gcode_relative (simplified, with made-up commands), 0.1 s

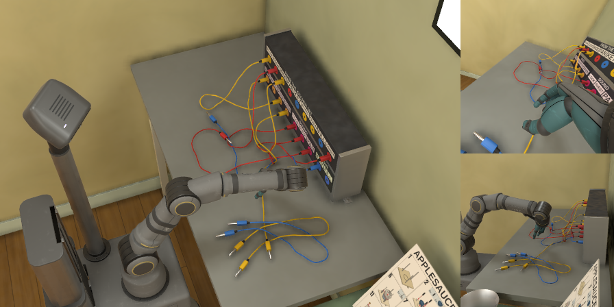R 455 64 99, -44 5 -90, 25 97 -6, 18, tips 13 18 105, 13 61 105, 5 37 62. Base. Camera 36 -935 1580, 20 61 -77, 94 -34 -2

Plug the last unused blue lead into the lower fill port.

G91 G1 X-1.6 Y-7.3 Z-7.4 A0.7 B1.5 C-0.3 S18.3
